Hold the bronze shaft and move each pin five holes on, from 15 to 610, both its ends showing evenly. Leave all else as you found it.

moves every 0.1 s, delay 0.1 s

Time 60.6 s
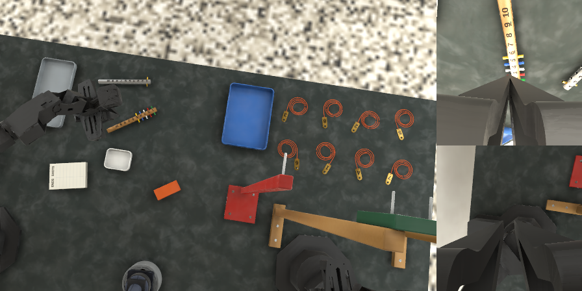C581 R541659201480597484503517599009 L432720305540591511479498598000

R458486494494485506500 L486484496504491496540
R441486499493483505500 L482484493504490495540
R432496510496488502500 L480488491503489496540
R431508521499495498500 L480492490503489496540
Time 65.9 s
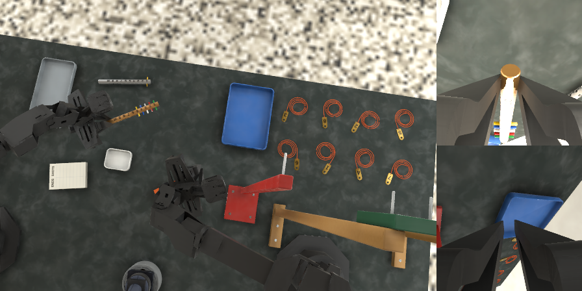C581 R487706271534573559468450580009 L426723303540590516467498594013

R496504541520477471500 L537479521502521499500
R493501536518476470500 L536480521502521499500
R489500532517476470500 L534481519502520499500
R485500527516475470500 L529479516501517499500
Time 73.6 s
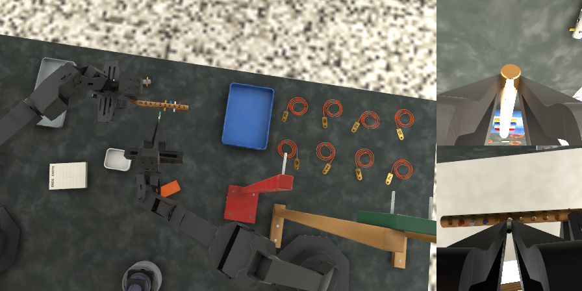C581 R455713299501510600400491502004 L445714313540591500510496599013

R498492506
hold
hold
R497491503
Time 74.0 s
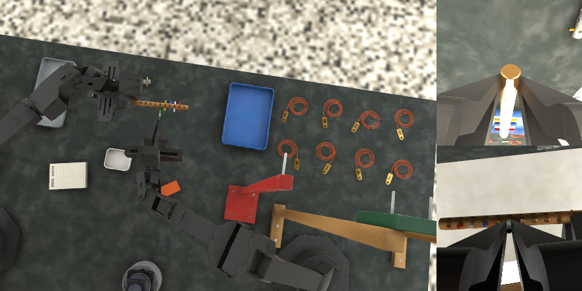C581 R455714300501510599400491502004 L445714313540591500510496599013

hold
hold
R497490504
R497489506
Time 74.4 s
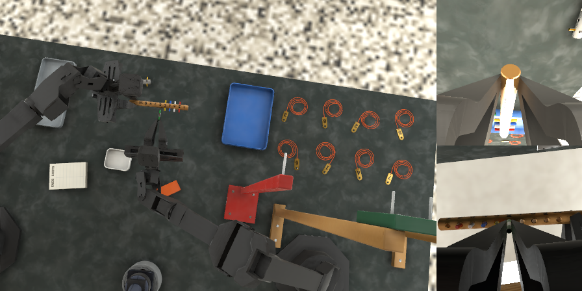C581 R455714301501510599400491502004 L445714313540591500510496599013

R498489507
R498489507
R498489506
R498490506
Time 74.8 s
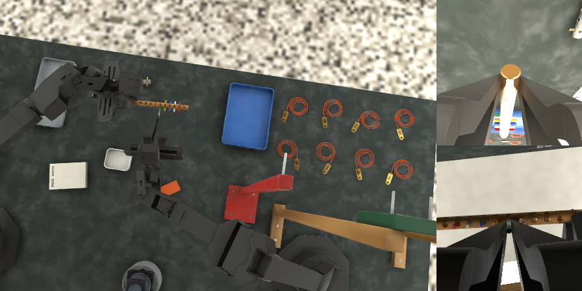C581 R455713302501510599400491502004 L445714313540591500510496599013

R498490506
R498491507
hold
hold
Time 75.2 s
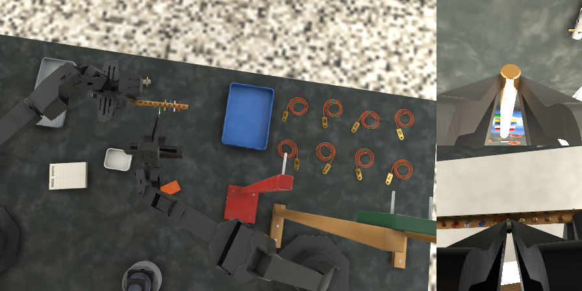C581 R455713303501510599400491502004 L445714313540591500509496599013

hold
R499490504
hold
hold
R499491505
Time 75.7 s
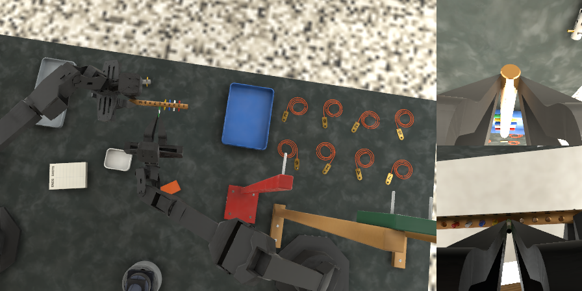C581 R455713303501510599400491502004 L445714313540591500509496599013

R499491506
hold
R498491506
R498491505
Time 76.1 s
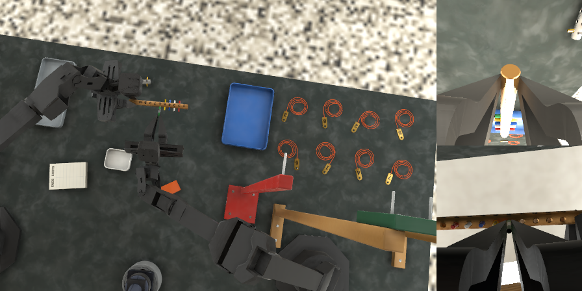C581 R455713303501510599400491502004 L445714313540591500509496599013

hold
hold
hold
R498491503
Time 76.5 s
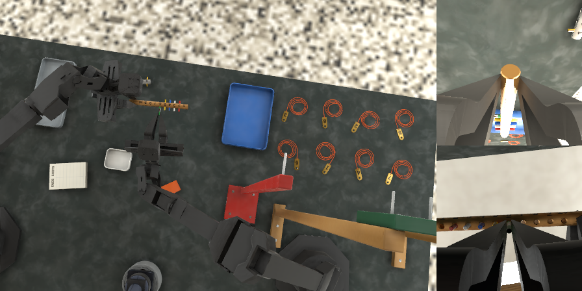C581 R455713304501510599400491502004 L445714313540591500509496599013

R498491504
R498491506
R499490507
R499490509
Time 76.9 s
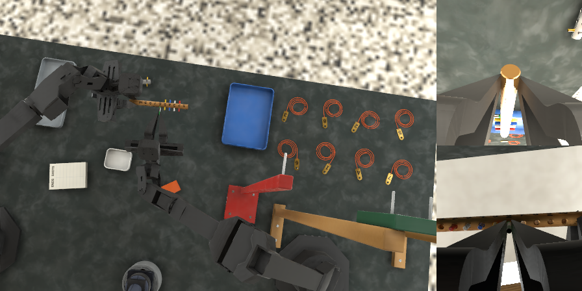C581 R455713304501510599400491502004 L445714313540591500509496599013

R499490510
R500490512
R499491510
R499491508
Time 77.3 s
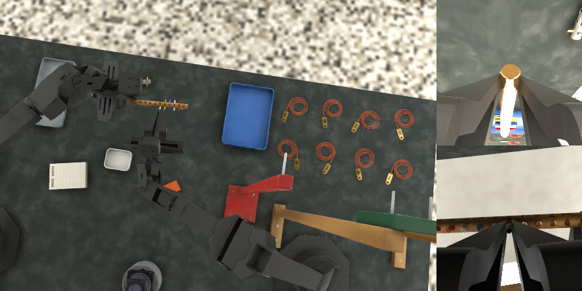C581 R455713306501510599400491502004 L445714313540591500509496599013

hold
hold
hold
R499491505
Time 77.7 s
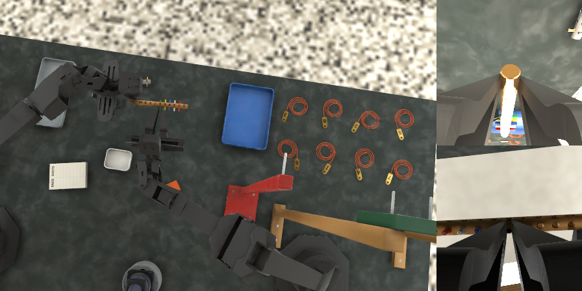C581 R456713307501510599400491502004 L445714313540591500509496599013

hold
R499491505
R500492505
hold
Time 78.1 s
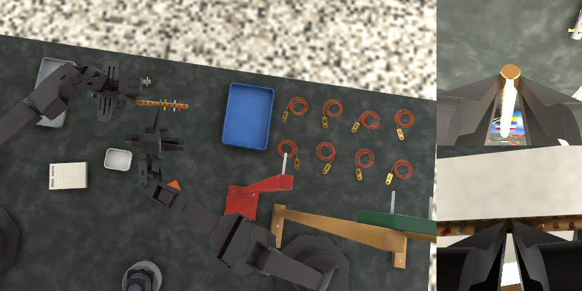C581 R456713308501510599400491502004 L445714313540591500509496599013

hold
R500492504502500502510
R500492504502500502505
R500490503 L504479500
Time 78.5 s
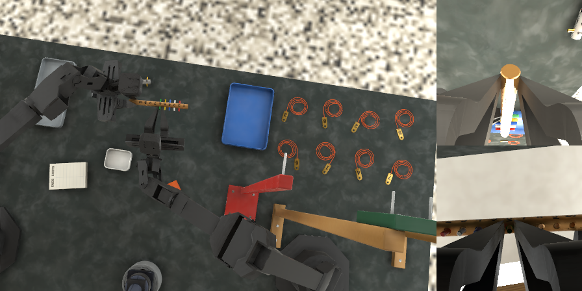C581 R456713308501510600400490502009 L445714313540591500509496600013

R499485501502500502500
R500479498502500503500
R500478496
R500478493502500504500
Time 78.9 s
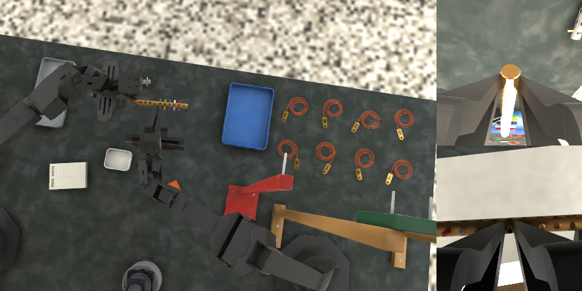C581 R456713308501510600400490502007 L445714313540591500509496600013

R499476490
R499473487
R499471486504500505500
R500470486505500505500
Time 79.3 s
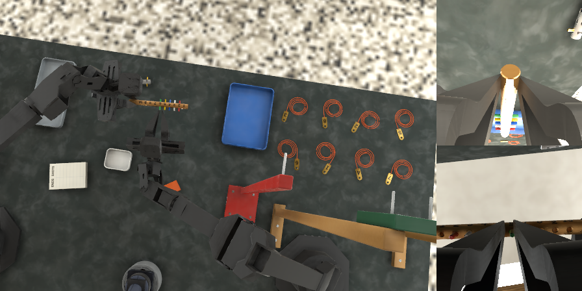C581 R456715305501510599400491502007 L445714313540591500509496599013

R508471489
R516471493505500505500
R526471496505500505500
R532472498505499505500
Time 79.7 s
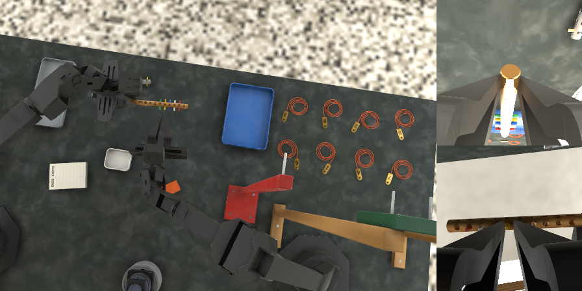C581 R458714302501509600400490502007 L445714313540591500509496599013

R530473502504499504500
R524476504
R513482507502499502500
R504488508
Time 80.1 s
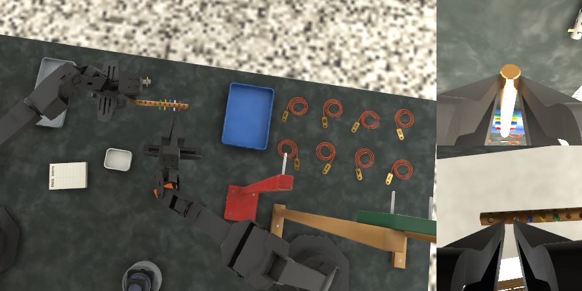C581 R467714302500507600401490501007 L445714313540591500509496599013

R499489508502499502500
R498489507
hold
hold
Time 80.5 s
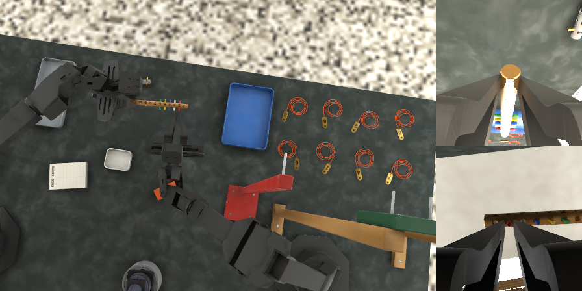C581 R468714303500507600400490500007 L445714313541591500509496599013

hold
hold
R498490506
R499490510
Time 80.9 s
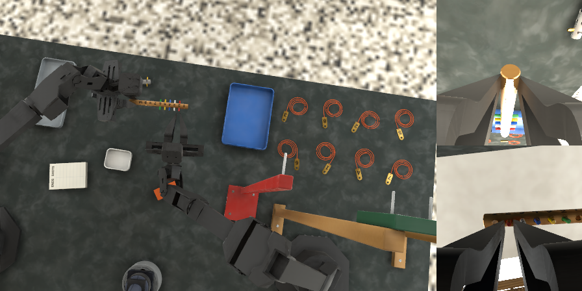C581 R468714304500507600400490500007 L445714313541591500509496599013

R499490511
R498490511
R498490509
R497491508
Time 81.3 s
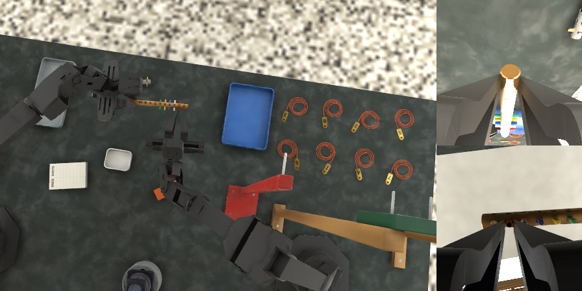C581 R468713306500507600401489500007 L445714313541591500509496599013

hold
R497492504501500501497
hold
hold
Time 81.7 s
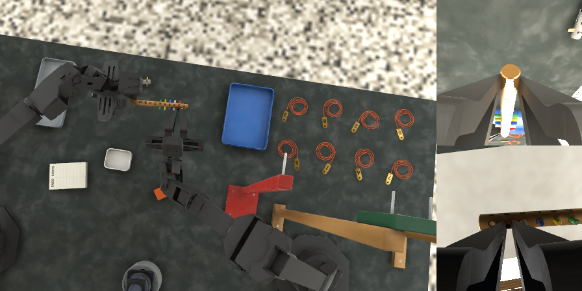C581 R468713307500507600401490501004 L445714313540591500509496599013

hold
hold
hold
R498486500502500503500
R499481498503500504500
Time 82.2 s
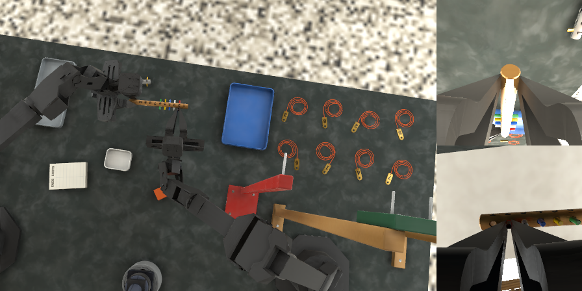C581 R468713307500507600401490501003 L445714313540591500509496599013

R499479497
R499479495
R498480493
R498480491
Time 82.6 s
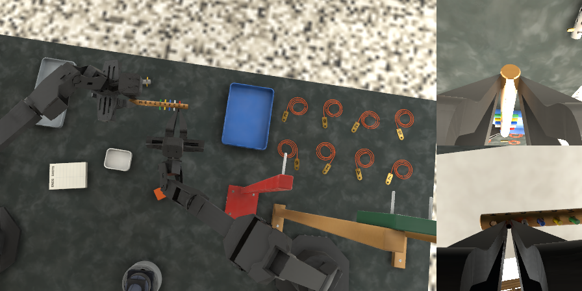C581 R468713307500507600401489501003 L445714313541591500510496599013

R497479488
R497479486
R497477485
R497476484
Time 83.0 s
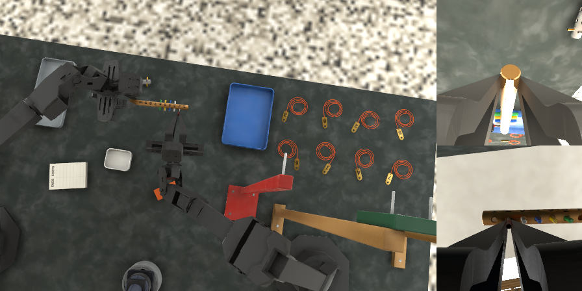C581 R468714304500507600400490501003 L445714313541591500510496599013

R497475484
R496474485
R495471488
R494469492503500505500
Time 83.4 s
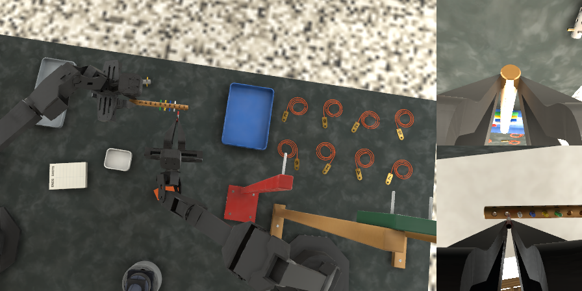C581 R467714299500507600400490501003 L445714313541591500510496599013

R494474495503500504500
R493481497502500502500
R494483498
hold
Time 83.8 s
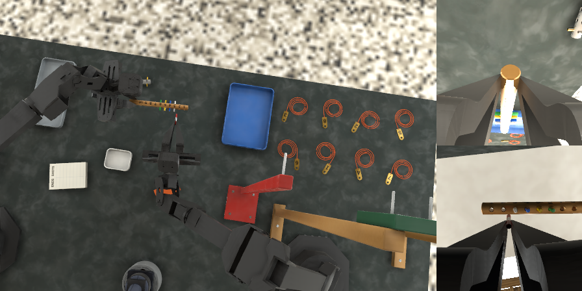C581 R466713298500507600400491501003 L445714313541591500510496599013

hold
hold
R493488501
R488492501502500504500
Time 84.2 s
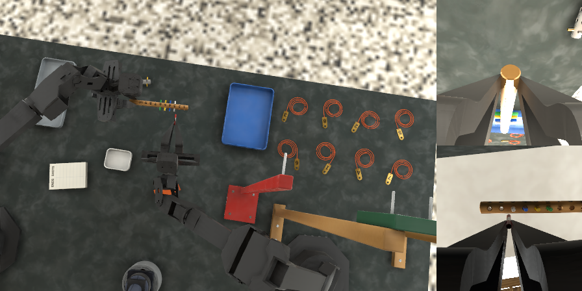C581 R466713298500507600400491501003 L445714313541591500510496599013

R480492501
R475493500502501504500
R471491500502501504500
R471490499502501505500
